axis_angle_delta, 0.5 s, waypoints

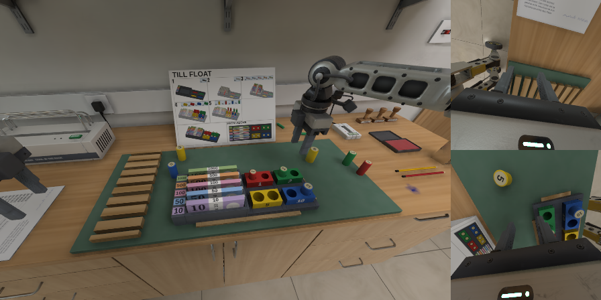R 483 -290 122, 0 0 -100, -100 1 0, 46. L 358 360 146, 0 0 -100, 100 -1 0, 48. Base. Camera 124 -11 434, 76 -10 -65, -13 -99 0

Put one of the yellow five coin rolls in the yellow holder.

right position: 2.8 -8.3 -2.1; rotation: -0.85 -0.53 -0.09 0.2
left position: 0.0 0.0 0.0
base: 0.0 0.0 0.0
